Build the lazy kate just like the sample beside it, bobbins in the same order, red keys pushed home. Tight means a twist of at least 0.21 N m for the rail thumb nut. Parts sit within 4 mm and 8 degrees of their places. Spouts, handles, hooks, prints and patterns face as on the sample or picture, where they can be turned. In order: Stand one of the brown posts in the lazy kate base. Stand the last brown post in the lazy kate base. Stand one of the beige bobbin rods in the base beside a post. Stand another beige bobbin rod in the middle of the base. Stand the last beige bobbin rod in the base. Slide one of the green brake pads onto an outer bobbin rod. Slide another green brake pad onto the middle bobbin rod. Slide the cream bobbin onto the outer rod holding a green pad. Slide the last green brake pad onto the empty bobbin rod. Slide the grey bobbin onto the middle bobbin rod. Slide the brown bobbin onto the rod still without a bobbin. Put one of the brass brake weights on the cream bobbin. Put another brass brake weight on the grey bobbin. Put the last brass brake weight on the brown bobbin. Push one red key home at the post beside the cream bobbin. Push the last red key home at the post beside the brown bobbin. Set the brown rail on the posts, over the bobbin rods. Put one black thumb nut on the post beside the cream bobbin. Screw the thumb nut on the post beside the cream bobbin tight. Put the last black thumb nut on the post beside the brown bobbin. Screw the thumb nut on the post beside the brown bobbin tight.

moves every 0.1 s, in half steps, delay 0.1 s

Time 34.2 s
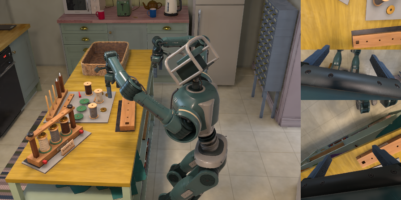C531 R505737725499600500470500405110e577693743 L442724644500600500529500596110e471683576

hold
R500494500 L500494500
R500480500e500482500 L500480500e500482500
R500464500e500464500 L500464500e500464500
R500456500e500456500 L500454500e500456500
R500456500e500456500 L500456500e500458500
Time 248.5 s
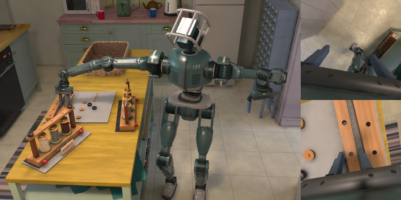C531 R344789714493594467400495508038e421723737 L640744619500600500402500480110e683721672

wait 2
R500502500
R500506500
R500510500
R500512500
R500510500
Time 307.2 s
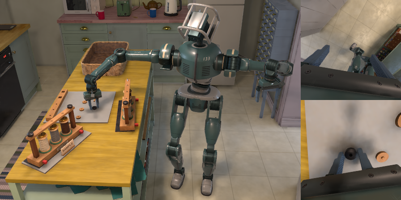C531 R395792708500600500410500456030e441721766 L660744646500600500402500479110e702721699

hold
hold
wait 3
R501484503
R504466508500498500500
R513458520500490500500
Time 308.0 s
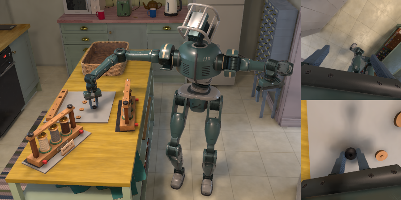C531 R396789709500600500410500456029e441720768 L660744646500600500402500479110e702721699

R520458532500480500500
R522460536500472500500
R526462534500468500500
R531462530500466500500
R532462528500464500500
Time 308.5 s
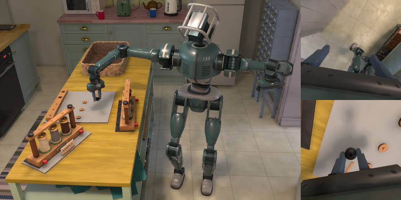C531 R402779717499600500423499436029e444717778 L660744646500600500402500479110e702721699

R531460525501464498500
R532460524501464498500
R535460523501464498500
R536460521500464500500
R536460519500464500500e516500527
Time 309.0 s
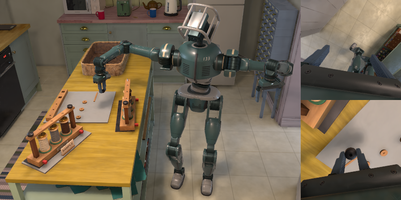C531 R412766725499600500453499412029e450714790 L660744646500600500402500479110e702721699

R538460515501464498500e513506523
R539460514501466498500
R541460515501466498500
R540462512500464500500
R542462509498464499500
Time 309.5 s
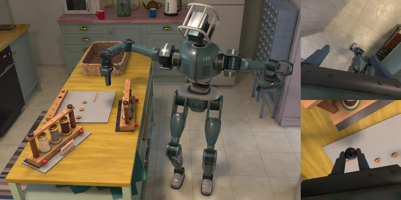C531 R422756729499600500482500402029e453715795 L660744646500600500402500479110e702721699

R543462507499464497500e512490515
R544462505501464498500e511478512
R547466502500464500500e512468508
R547468498500464500500e513462509
R549470494501464498500e512464508
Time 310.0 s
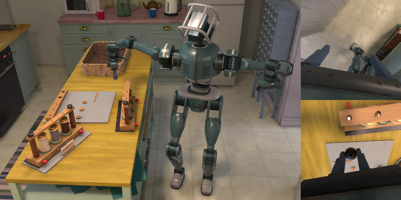C531 R436745730499600499521500402029e457708800 L660744646500600500402500479110e702721699

R550476493501466498500e509468504
R548486489500468500500e507474500
R543496485498470499500e501490498
R530506487498476499500
R517514489500484500500
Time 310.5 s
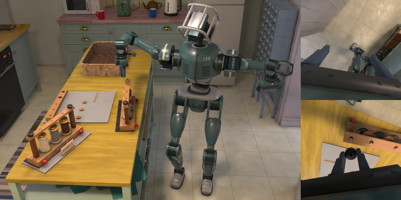C531 R448742727500600499548500412029e458703800 L660744646500600500402500479110e702721699

R508512496501492498500
hold
hold
hold
R503500502
R507502504499500502500
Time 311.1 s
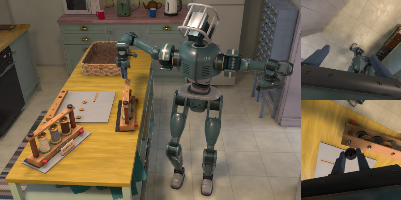C531 R449743726500600500551500414029e458704799 L660744646500600500402500479110e702721699

R507502507
R509500508
R508502506
R508502506
R508504506
